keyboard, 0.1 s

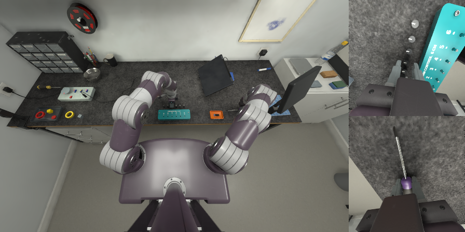R 545 834 460, 14 99 0, -1 0 100, 27. L -22 805 496, 0 100 0, 3 0 -100, 32. Base. Head 0 64. Camera 856, 0 90 43, 100 0 0

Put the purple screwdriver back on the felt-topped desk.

R> f1 z23
